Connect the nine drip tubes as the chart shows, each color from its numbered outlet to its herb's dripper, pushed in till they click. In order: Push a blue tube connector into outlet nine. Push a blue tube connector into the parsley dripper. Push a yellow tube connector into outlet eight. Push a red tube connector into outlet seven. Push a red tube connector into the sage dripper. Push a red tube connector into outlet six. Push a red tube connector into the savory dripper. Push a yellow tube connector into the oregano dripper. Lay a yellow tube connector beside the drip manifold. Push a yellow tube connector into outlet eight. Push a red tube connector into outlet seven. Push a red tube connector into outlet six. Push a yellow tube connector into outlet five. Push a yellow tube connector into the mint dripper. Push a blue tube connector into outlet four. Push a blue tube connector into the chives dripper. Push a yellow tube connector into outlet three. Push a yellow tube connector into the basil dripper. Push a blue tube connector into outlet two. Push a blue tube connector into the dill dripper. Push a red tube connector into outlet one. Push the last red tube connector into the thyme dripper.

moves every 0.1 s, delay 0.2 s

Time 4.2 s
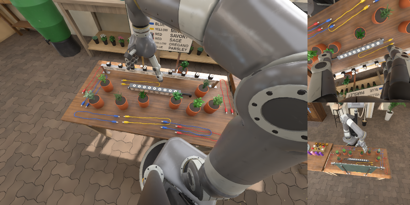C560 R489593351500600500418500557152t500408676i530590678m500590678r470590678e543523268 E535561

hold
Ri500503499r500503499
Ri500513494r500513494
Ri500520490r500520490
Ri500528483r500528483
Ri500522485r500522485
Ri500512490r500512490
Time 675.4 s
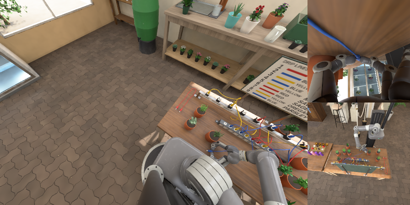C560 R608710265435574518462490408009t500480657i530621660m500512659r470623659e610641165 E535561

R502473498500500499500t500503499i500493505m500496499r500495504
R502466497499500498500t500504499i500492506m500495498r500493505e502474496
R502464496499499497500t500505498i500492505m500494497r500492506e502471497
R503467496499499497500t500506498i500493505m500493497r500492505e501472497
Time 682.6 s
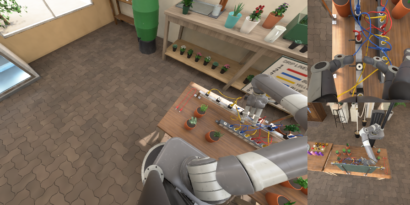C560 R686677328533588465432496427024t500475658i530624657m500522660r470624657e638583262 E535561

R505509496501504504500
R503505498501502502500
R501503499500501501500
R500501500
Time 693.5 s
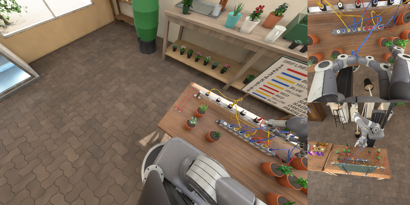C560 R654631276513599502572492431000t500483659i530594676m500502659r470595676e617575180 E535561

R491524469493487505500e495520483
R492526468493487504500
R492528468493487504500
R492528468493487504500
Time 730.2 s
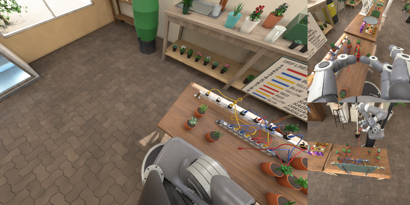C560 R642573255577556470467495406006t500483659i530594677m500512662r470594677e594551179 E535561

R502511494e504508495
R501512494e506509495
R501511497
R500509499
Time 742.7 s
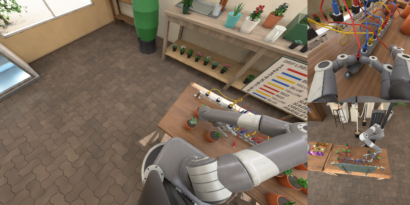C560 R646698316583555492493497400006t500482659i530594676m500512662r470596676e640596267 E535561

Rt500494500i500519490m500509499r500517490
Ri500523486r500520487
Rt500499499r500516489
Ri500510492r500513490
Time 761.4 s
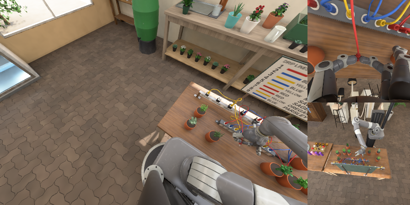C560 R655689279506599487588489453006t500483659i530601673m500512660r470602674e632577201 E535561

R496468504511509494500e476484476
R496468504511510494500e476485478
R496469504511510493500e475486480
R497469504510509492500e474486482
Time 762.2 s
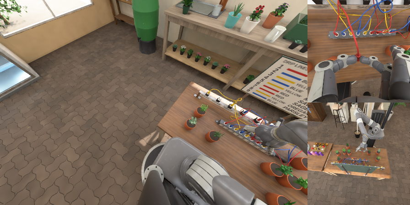C560 R653657283528595516568492428006t500483659i530597676m500512660r470602674e607560181 E535561

R495466514507512492500e478474509
R494466516506513491500e484477511
R494466517506512491500e493487510
R494465518506512491500e500491511
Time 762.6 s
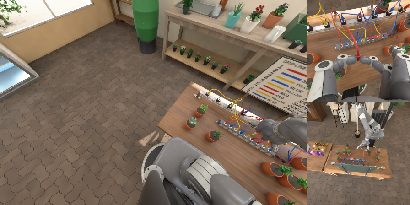C560 R651644288541589520555493417006t500483659i530597676m500512660r470602674e599551183 E535561

R495465517505513491500e503491515
R495466518504513490500e503488521
R494467520503513490500e503484529
R493470523503513490500e502479538
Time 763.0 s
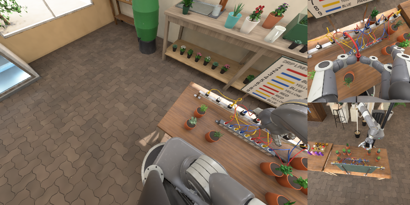C560 R648626296558579517535495406006t500483659i530597676m500512660r470602674e598545191 E535561

R493475529502514491500e499475551
R493481534501514492500e495473561
R493485535500513493500e485473562
R493488531500511495500e475474559
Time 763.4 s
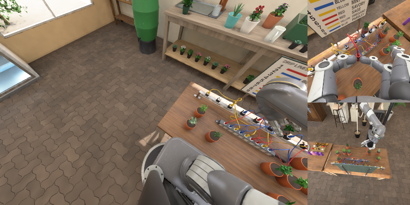C560 R646615305570571508516495401006t500483659i530597676m500512660r470602674e598537205 E535561

R493490526500509495500e471479551
R495492521500507496500
R497495514500505498500
R499497506
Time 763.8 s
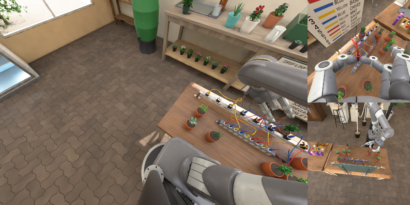C560 R643609319576564495498494400006t500483659i530597676m500512660r470602674e589526231 E535561

hold
R500500500501500500500
R500501500
hold
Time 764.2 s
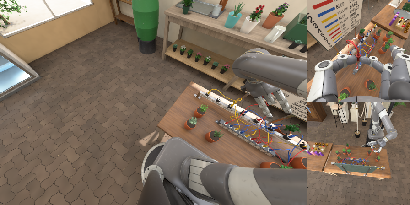C560 R642607322577563491493494400006t500483659i530597676m500512660r470602674e585525238 E535561

hold
hold
hold
hold
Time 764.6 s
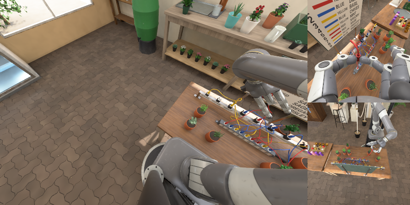C560 R642608322577563492493495400006t500483659i530597676m500512660r470602674e585525238 E535561

hold
hold
hold
hold
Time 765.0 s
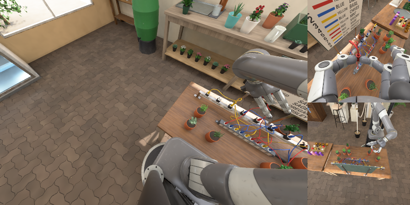C560 R642608322577563492493495400006t500483659i530597676m500512660r470602674e585525238 E535561

hold
hold
hold
hold
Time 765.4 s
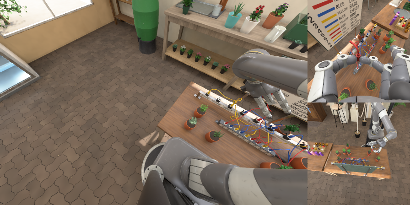C560 R642608322577563492493495400006t500483659i530597676m500512660r470602674e585525238 E535561

R499503507500501499500i500499500m500477485r500506496
R498506515500503498500
R496509521499504498500e515508529
R496510521499504498500i500499500e527515529
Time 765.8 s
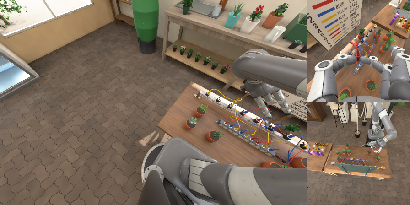C560 R642609325578562491492495400006t500483659i530596676m500512660r470602674e585525243 E535561

R498511521500504498500e528518530
R497512522500504497500e526520532
R495517528500505496500e529527540
R495523533500506496500e529534549
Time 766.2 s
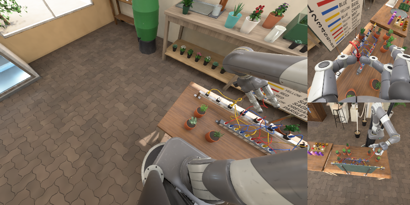C560 R641613334579560485485494401006t500483659i530595676m500512660r470603674e596532257 E535561

R496531535499507496500e520536555
R496537535499506495500e508535556
R495540532500505495500e497531552
R496541528500504496500e494529545
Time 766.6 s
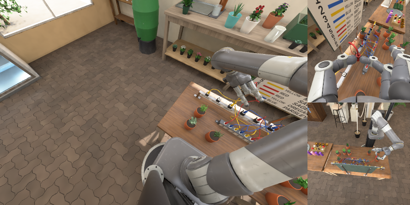C560 R639622346580556477476494403006t500483659i530595676m500512660r470603674e604544273 E535561

R497542522501502496500e498529536
R499542516502500497500e503529526
R500543512503499498500e505528520
R500543509503499498500e505528518
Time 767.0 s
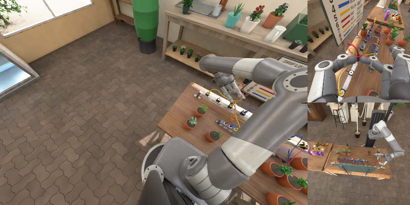C561 R638641358581550471469495405006t500483659i530595676m500512660r470603674e603558294 E535561

R500542507e505528516
R501542504e506528514
R502538502501499500500e506525511
R502532501e505521508
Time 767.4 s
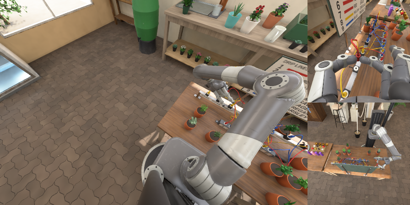C561 R637659363583548472469499405006t500483659i530595676m500512660r470603674e605571304 E535561

R500524500e503515505
R500514500e502509503
R500506500t500517489m500475483e502505501
hold
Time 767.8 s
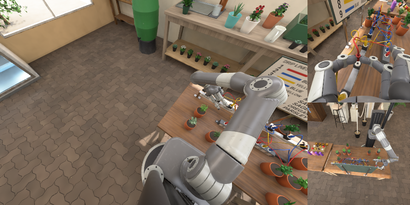C561 R638674363583548473469500405006t500483659i530595676m500512660r470603674e606581308 E535561

hold
hold
hold
hold
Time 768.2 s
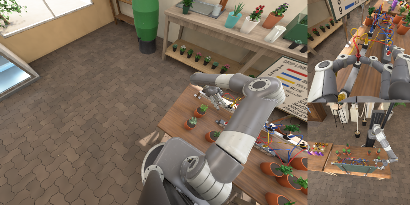C560 R638675363583548473469500405006t500483659i530595676m500512660r470603674e607582308 E535561

R501500499
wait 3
R500501500
R500503500
R500506500
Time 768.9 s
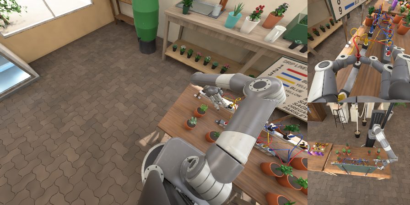C560 R638676363583548473470500405006t500483659i530595676m500512660r470603674e607582308 E535561

R500508499
R500506499
R500504500
hold
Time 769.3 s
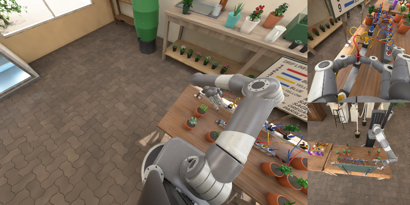C561 R638678363583548473469500405006t500483659i530595676m500512660r470603674e607583309 E535561

R500502500499500500500
hold
hold
hold
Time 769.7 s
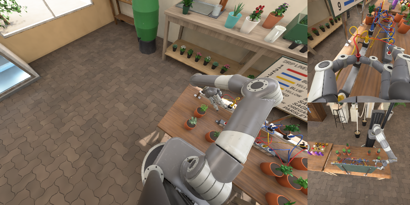C560 R638679363583548473469499405006t500483659i530595676m500512660r470603674e607584309 E535561

R499502499
R498503499
R498506499
R499510499
R499511499
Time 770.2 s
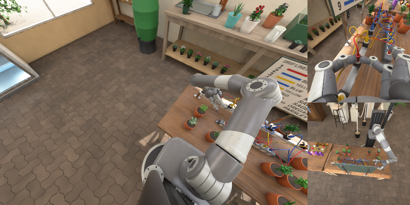C560 R638679363583548473469500405006t500483659i530595676m500512660r470603674e607584309 E535561

R498511499
hold
hold
R499502499
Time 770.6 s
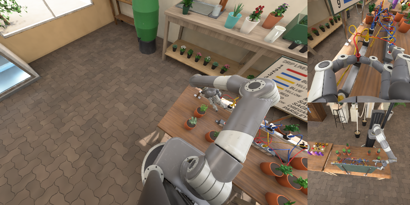C560 R638681364583548473469500405006t500483659i530595676m500512660r470603674e607585310 E535561

R499500499e502501499
R499499499
hold
hold
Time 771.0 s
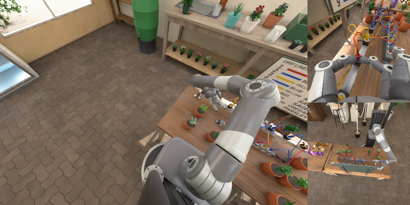C561 R638681363583549473469500405006t500483659i530595676m500512660r470603674e607586310 E535561

E492499
E469497
E437494
E404490
E382488
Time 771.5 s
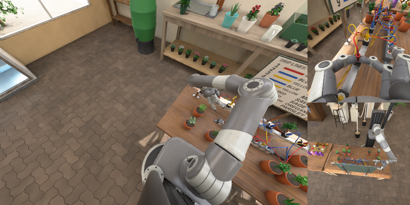C560 R633682368584549476473500404006t500483659i530595676m500512660r470603674e604586314 E533561

E375487
E384488
E409491
E444494
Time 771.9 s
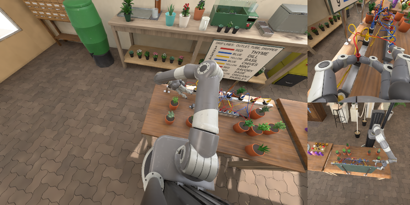C558 R560682412586549516518500402006t500483659i530595676m500512660r470603674e559587351 E507558

hold
hold
hold
hold
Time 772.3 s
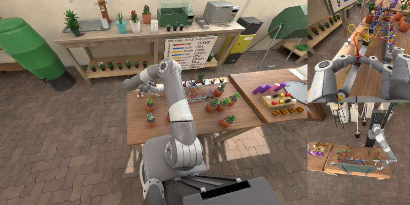C556 R502683422577549542548500412006t500483659i530595676m500512660r470603674e520587362 E489556

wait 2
Rt500517489m500476484
Rt500506501i500508496m500489498
Rt500479514i500520489m500521514r500513491
Rt500460516i500522487m500549517r500521484
Rt500457513i500520487m500554513
